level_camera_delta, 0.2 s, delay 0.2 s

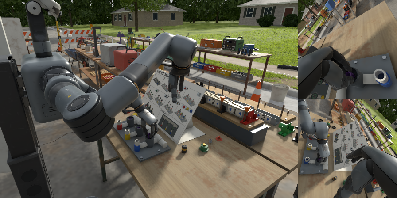R 100 275 700, 0 100 0, 6 0 100, 96, tips 17 -13 122, 29 106 123, 6 107 125, -18 107 121. L -1 574 864, 2 100 4, -88 0 48, 11, tips 17 -32 124, 25 -60 124, 6 -60 125, -13 -42 58. Base. Camera 665, 0 39 92, 100 0 0

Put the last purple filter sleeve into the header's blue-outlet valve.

R500500500t500500500i500500500m500500500r500500500 L500504500500500500489t500493499i500503499m500504499r500500500 B500500500
